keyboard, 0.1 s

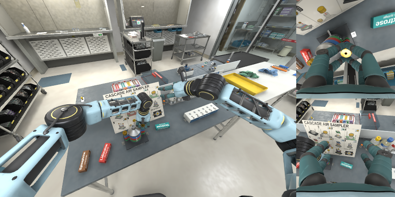R 109 317 418, -42 57 70, 86 0 51, 83, tips 19 -50 131, 19 49 131, -19 49 131, -19 -49 131. L -35 567 357, -7 100 -2, 100 7 -3, 0, tips 19 5 131, 19 -7 130, -19 -3 130, -19 5 130. Base. Camera 698, 0 68 74, 100 0 0

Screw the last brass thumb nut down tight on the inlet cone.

R> x1 L> k1 e13
